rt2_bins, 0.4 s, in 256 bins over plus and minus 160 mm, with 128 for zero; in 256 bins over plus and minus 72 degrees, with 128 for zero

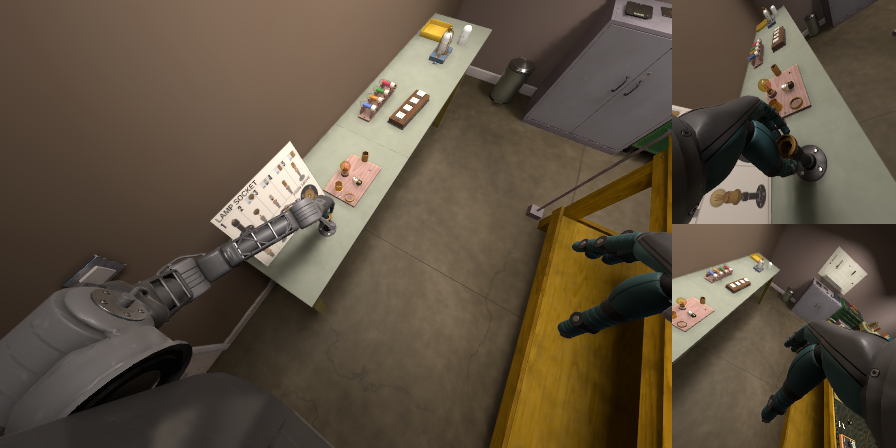R 421 -184 1466, 0 0 -100, 100 0 0, 96, tips 15 -12 123, 21 106 124, 4 106 125, -13 107 122. L 512 289 978, -1 -2 -100, -97 -26 1, 43, tips 15 -18 124, 24 -76 125, 6 -76 125, -10 -40 66. Base. Camera 210 35 1748, 35 24 -91, 57 -82 0

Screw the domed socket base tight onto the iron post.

0 128 128 128 128 128 128 0 128 128 128 128 128 128 128 128 128 128 128 128 128 128 128 129 128 190 140 128 128 128 128 128 128 128 128 128 128 128 128 128 128 128
